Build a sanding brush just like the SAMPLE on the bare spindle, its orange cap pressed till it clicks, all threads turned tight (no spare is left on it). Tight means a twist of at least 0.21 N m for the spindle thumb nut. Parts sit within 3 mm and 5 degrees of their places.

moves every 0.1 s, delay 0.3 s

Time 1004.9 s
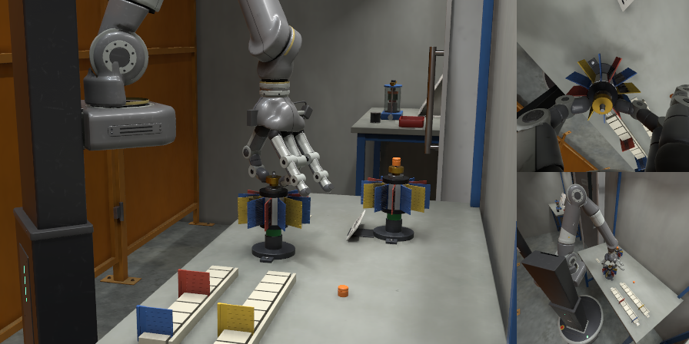C512 R507577581500600500571500430038t500468658i530622659m500529660r470623659e464427619

R500500500500447500500
R499500500500447500500
R499500500500447500500
R500500500500447501500
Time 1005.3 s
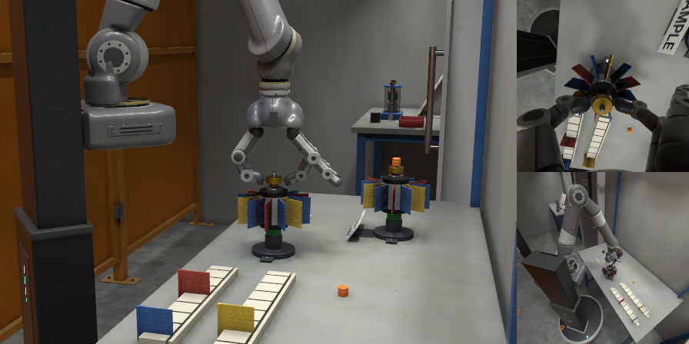C512 R507577581500600500600500506038t500468658i530622659m500529660r470623659e461426613

R500500501500446501500
R500500501500446500500
R499500500500447500500
R499499500500447500500
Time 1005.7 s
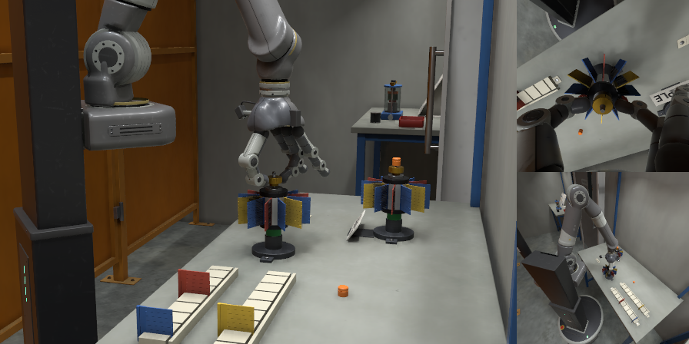C512 R507577581500600500562500578038t500468658i530622659m500529660r470623659e459425608

R500500500501448500500t500503500i500503497m500498500
R500500500500461500500t500505500m500495500
R500500499500478500500t500505500
R500500500500490500500t500504500i500503497m500495500
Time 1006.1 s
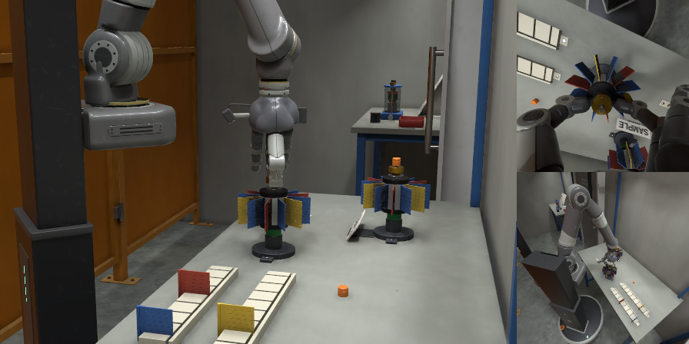C512 R506577581500600500484500599038t500468658i530622659m500529660r470623659e457425603

Rt500498500m500495500
Rt500499499m500498499
Rt500504498i500501499m500493497r500499500
R500500500500502500500t500509496i500498502m500487493r500496504
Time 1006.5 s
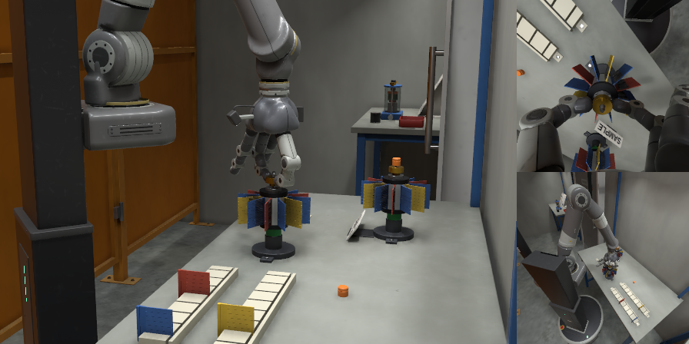C512 R506577581500600500454500589029t500472658i530621660m500524660r470623659e456425601

R500500500500519500500t500510495i500494505m500485492r500493506
R501499500500541500500t500509496i500493505r500493506
R501499500500551500500t500511496i500492506m500484493r500492506
R500499500500554500500r500494504
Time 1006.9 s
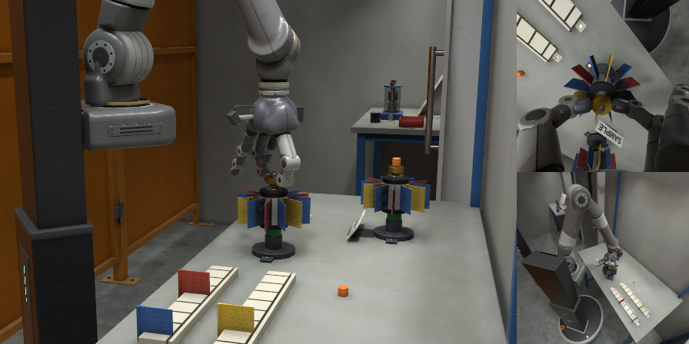C512 R506577581500600500459500591026t500473657i530618663m500522659r470619662e456425601

R500499500500554500500i500494504r500495504
R500500500500554500500i500497502m500483492r500496503e506500513
R500500500500554500500i500498501r500495503
R500499500500553500500i500498501r500498501
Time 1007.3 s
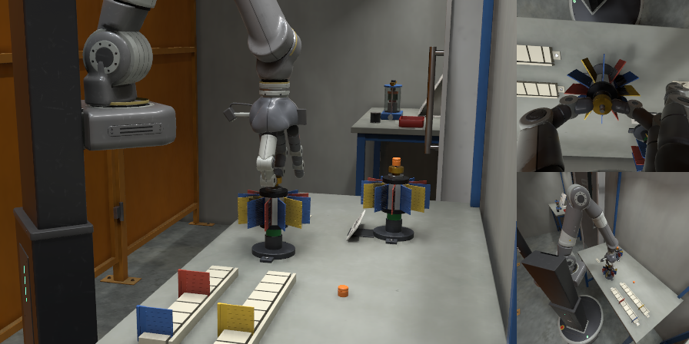C512 R507577581500600500535500594026t500473657i530611669m500522659r470610669e458425604

R500500499500553500500
R500500499500554500500i500496502r500498501
R500499500500554500500
R500500499500553500500i500496502r500496502
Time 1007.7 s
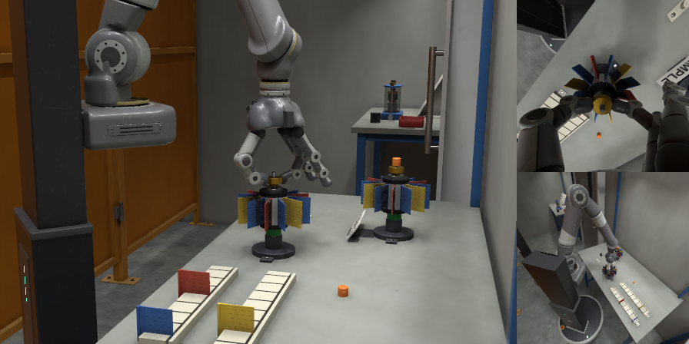C512 R507577581500600500593500536026t500474657i530606671m500523660r470605672e460426610

R499500499500553500500i500496502
R499499499500554500500i500496502r500497501
R499500499500554500500i500496502r500497501
R499500499500554500500i500497501r500496502
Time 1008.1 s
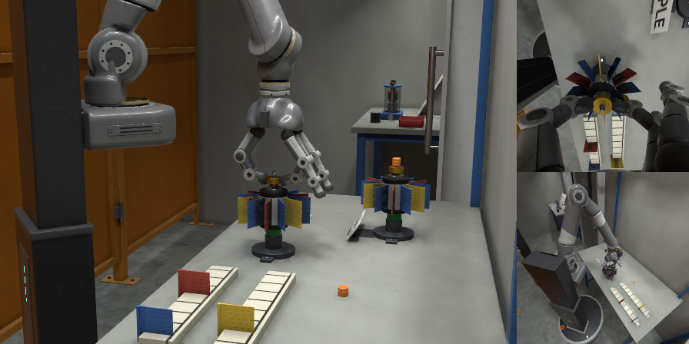C512 R507577581500600500589500455025t500474657i530602673m500523660r470602673e463426615

R499500500500553500500i500497501r500495502e509506521
R499500500500553500500
R499500500500554500500i500498501r500497501
R499500500500554500500
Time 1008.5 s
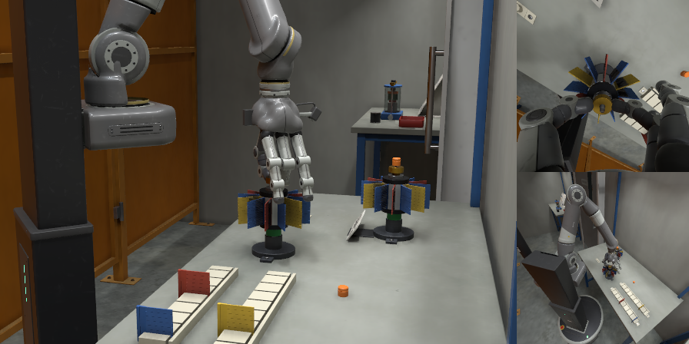C512 R507577581500600500526500403025t500474657i530597675m500522660r470598675e466428621

R499500500500553500500
R499500500500553500500
R499500501500553500500
R499500501500553500500
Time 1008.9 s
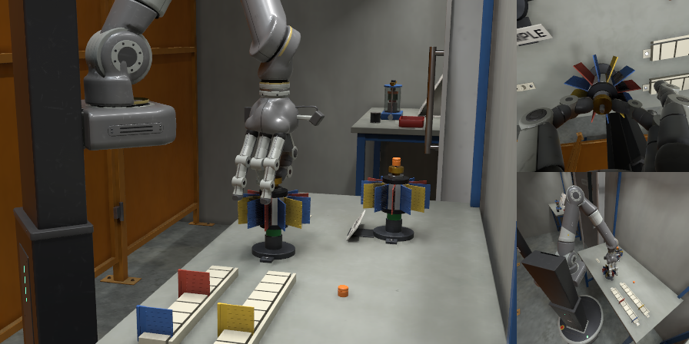C512 R506578581500600500445500416025t500474657i530595676m500522660r470595676e470432632

R499500501500553500500
R499500501500554500500
R500500501500554500500
R500500501500553500500
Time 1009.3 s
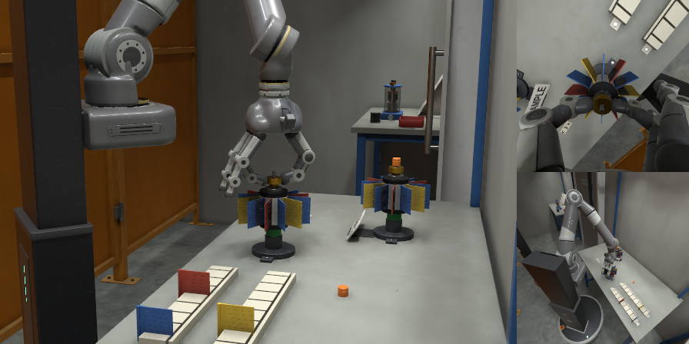C512 R506578581500600500401500484025t500474657i530595676m500522660r470595676e476439644

R500500501500553500500
R500500501500553500500
R500500500500553500500
R500500500500553500500t500509496m500485493
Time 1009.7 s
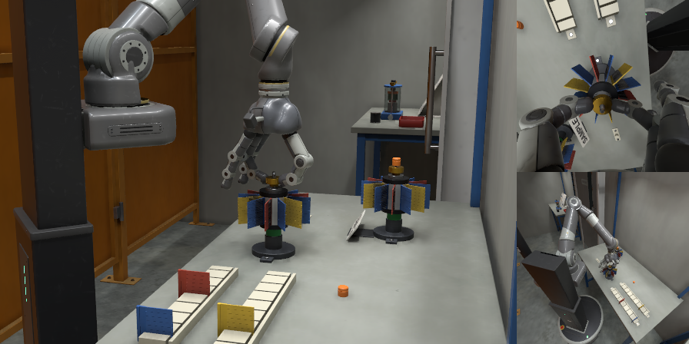C512 R506578581500600500423500563025t500474657i530595676m500522660r470595676e482451658

R500500500500539501500t500504499m500494498
R500500500500522500500t500499500m500500501
R500500500500510500500t500498500m500502500e503511505
Rt500497499m500502499
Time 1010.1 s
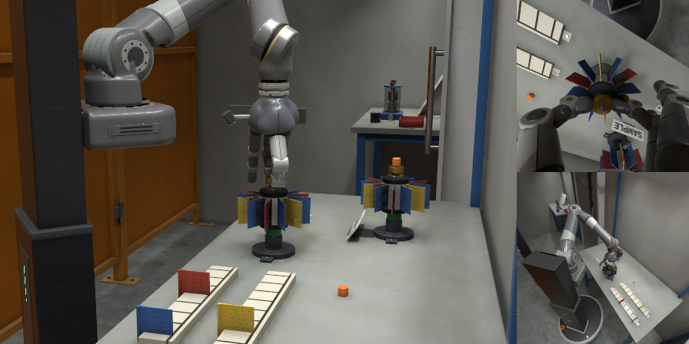C512 R506578581500600500492500600026t500473657i530595676m500522660r470595676e488467669

Rt500496500m500503499
Rt500496501i500512494m500505500r500512494
Rt500497500i500519490r500520489
R500500500500495500500t500499500i500518489r500520488
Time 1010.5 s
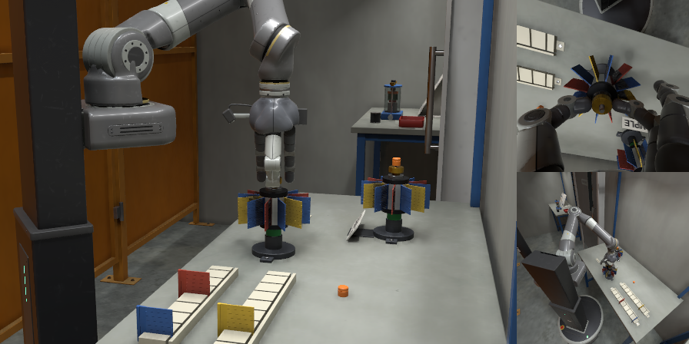C512 R507578581500600500505500600031t500470657i530595676m500525660r470595676e489473672

R500500499500475500500i500512491r500516489
R499499499500455500500i500506495r500511491
R499499500500447500500i500508494r500507494
R499500500500446500500t500501500r500504496
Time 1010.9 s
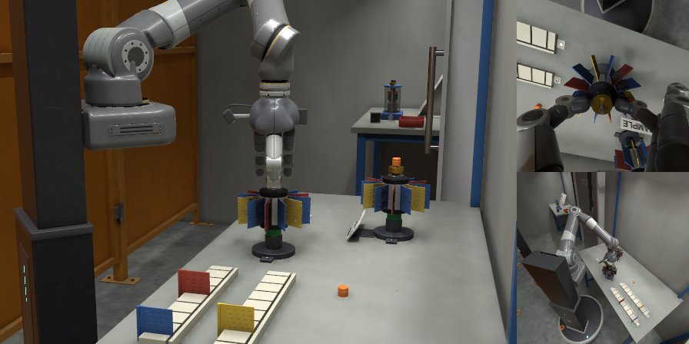C512 R507578581500600500497500600038t500468658i530613667m500529660r470614665e489472671

R500500500500446500500
R500499499500446500500i500505496r500502499
R500499500500446500500i500505496
R500500500500447500500i500505496e484470471
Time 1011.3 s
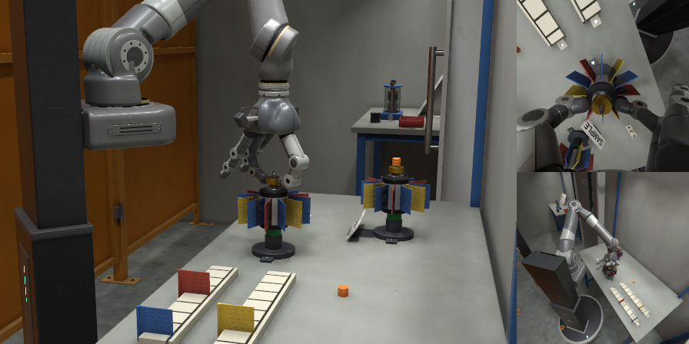C512 R506578581500600500425500566038t500468658i530619663m500529660r470623658e485458663

R500500500500447500500
R500499499500447500500
R500499500500447500500
R500500500500446500500
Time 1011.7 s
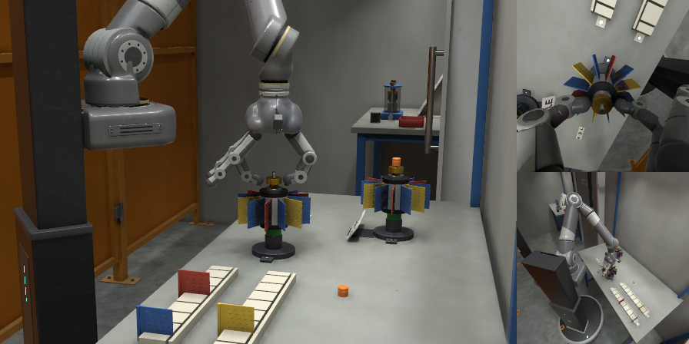C512 R506578581500600500401500488038t500468658i530623658m500529660r470625657e479445651

R500500500500447500500
R501500500500447500500
R500500500500447500500
R500499500500447500500
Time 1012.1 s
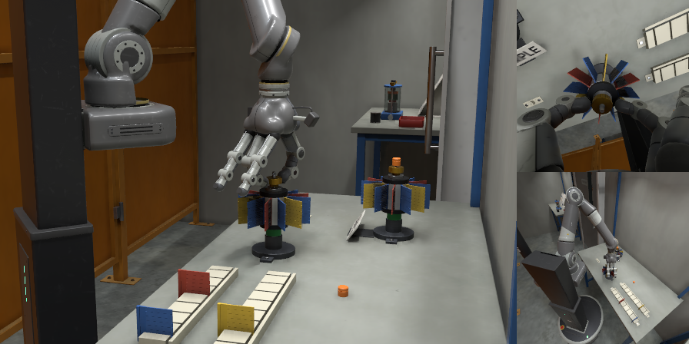C512 R506578581500600500443500418038t500468658i530625657m500529660r470625657e473435637

R500499500501447500500
R500500500501447500500
R501500500500447500500
R500500500500447500500
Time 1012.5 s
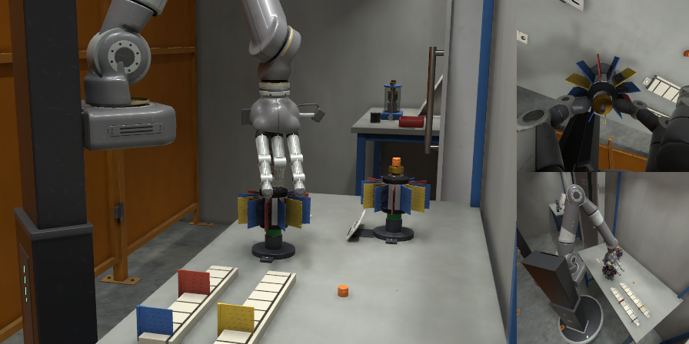C512 R507577581500600500523500403038t500468658i530625657m500529660r470625657e467430626

R500500500500447500500
R500500500500447500500
R500500501500447500500
R500500501500447500500
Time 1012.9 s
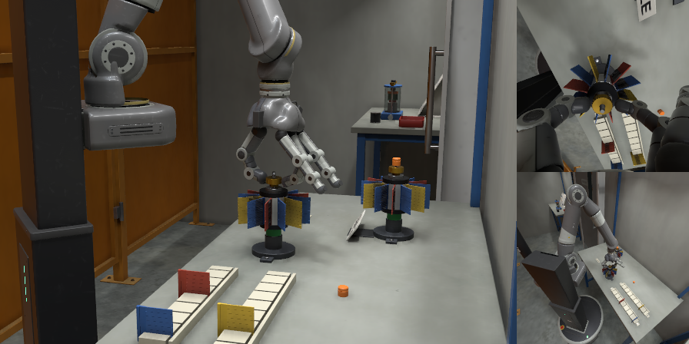C512 R507578581500600500588500452038t500468658i530625657m500529660r470625657e464427618

R500499500500446500500
R499499500500447500500
R499500500500447501500
R500501500500446501500
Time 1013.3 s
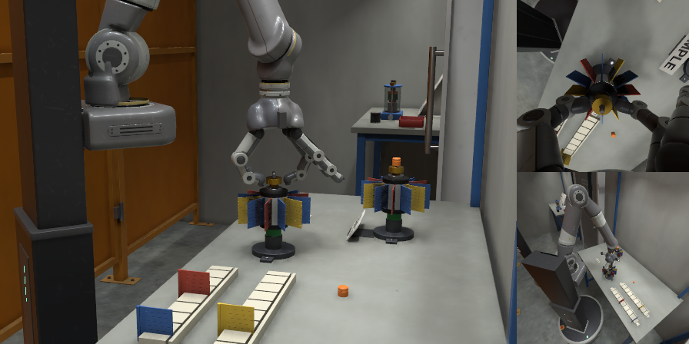C512 R507578581500600500594500533038t500468658i530625657m500529660r470625657e461426611

R500500500500447500500
R500500500500447500500
R499500500500446500500
R500500500501451500500t500505500m500495500
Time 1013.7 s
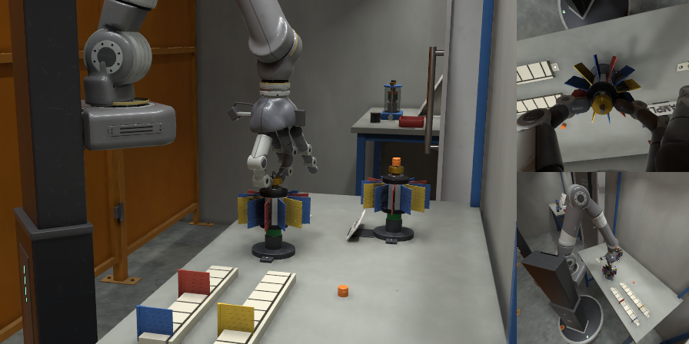C512 R507578581500600500538500592038t500468658i530625657m500529660r470625657e459426606

R500500500501466500500
R500500500500482500500m500495500
R500500500500493500500t500498500m500495500
Rt500498500m500499500
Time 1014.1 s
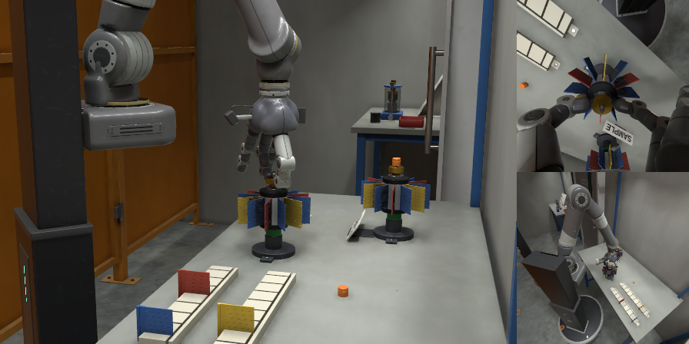C512 R506578581500600500463500593033t500470658i530625657m500527660r470625657e457425602

Rt500503498i500496503m500494497r500497503
Rt500508497i500493506m500487494r500493506
R500500500500506500500t500510496i500493506m500484492r500493506
R500499500500526500500i500492506r500492506
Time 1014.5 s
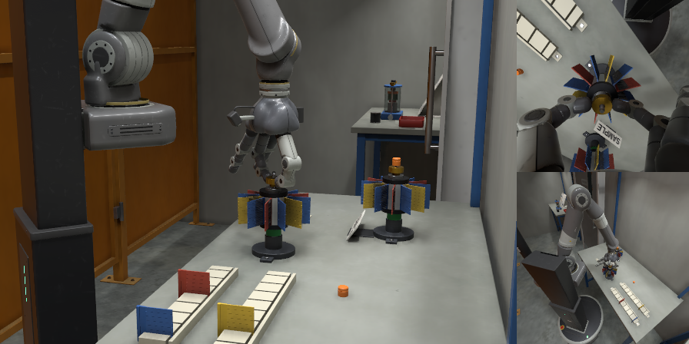C512 R506578581500600500453500588030t500471658i530625657m500524660r470625657e457425601

R500499499500545500500t500510496i500492506m500483492r500492506e505499512
R500499499500553500500t500511496i500492506r500492506
R500499500499554500500i500492505r500492505
R500500499500554500500i500492505r500492505
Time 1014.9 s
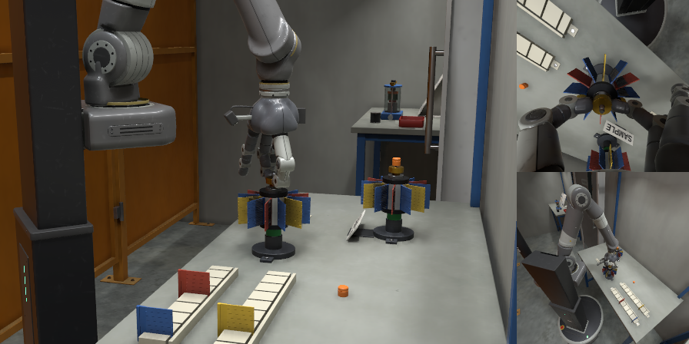C512 R506578581500600500479500598026t500473657i530615665m500522659r470616664e457425602

R500500500500554500500i500492504r500493504
R500499500500554500500i500492504r500493504
R500500499500554500500
R500500499500554500500i500493503r500495502
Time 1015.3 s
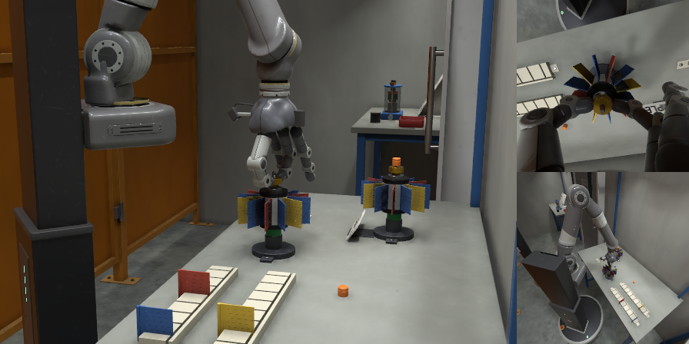C512 R507578581500600500559500581025t500474657i530605671m500523660r470606671e460425607

R500499499500553500500
R500500499500553500500r500496501
R500500499500554500500r500496502
R500500499500554500500
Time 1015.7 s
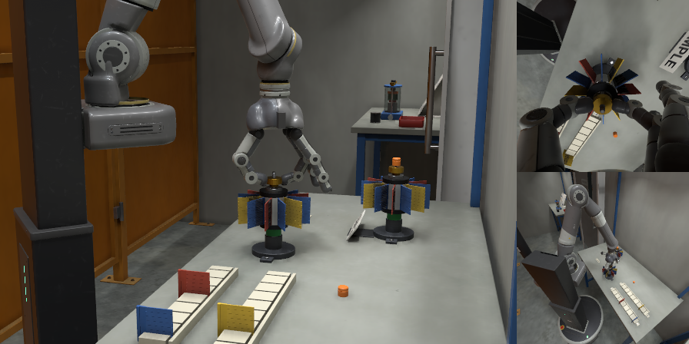C512 R507578581500600500599500510025t500474657i530597675m500523660r470599675e462426612

R499500499500554500500
R499500499500553500500
R499500500500553500500
R499500500500554500500e509507522
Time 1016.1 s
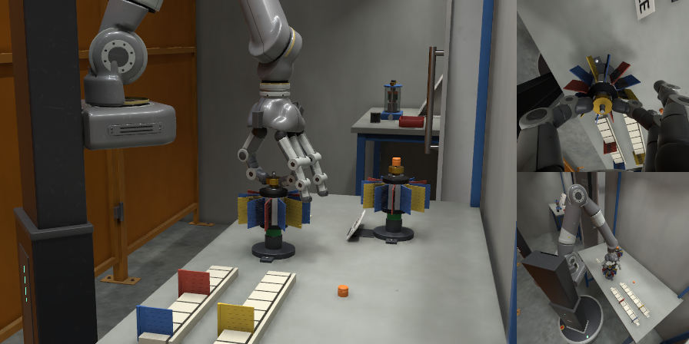C512 R507578581500600500574500433025t500474657i530595676m500523660r470595676e465427618

R499500500500554500500
R499500500500553500500
R499500500500553500500
R499500500500554500500
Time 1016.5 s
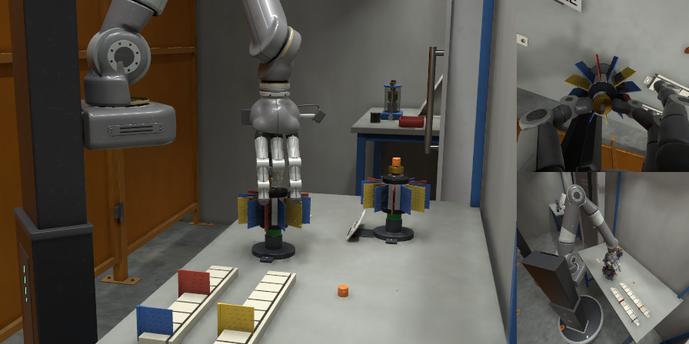C512 R507578581500600500499500400025t500474657i530595676m500523660r470594677e468430626

R499500500500554500500
R499500501500553500500
R499500501500553500500
R499500501500554500500
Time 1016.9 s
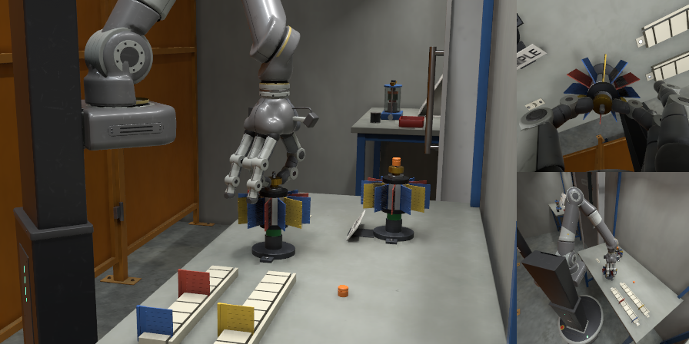C512 R506578581500600500425500434025t500474658i530595676m500522660r470594677e473435637

R500500501500554500500
R500500501500553500500
R500500500500553500500
R500500500500554500500
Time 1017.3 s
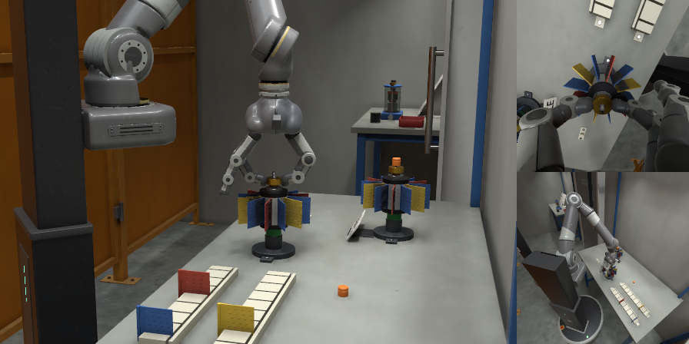C512 R506578581500600500401500512025t500474658i530595676m500522660r470594677e479444651

R500500501500553500500
R500500500500553500500
R500500500500550500500t500507497m500488495
R500500500500535500500t500502499m500496499
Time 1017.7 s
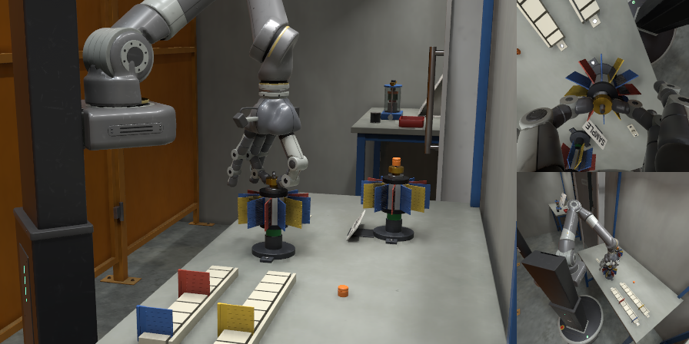C512 R506578581500600500442500582025t500474658i530595676m500522660r470594677e485458663

R500500500500518500500t500499500m500501500e505517507
R500500500500507500500t500498500m500502500
Rt500497500m500503500
Rt500496500i500502499m500504499r500502499
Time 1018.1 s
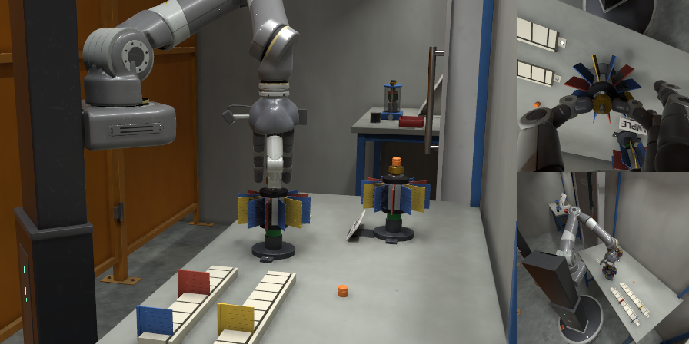C512 R507578581500600500502500600027t500473658i530595676m500523660r470594677e489472671

Rt500495501i500514493m500504500r500516491
Rt500498500i500520489m500503500r500522487
R500500500500489500500i500519488r500522486
R499500500500467501500i500515489r500514490
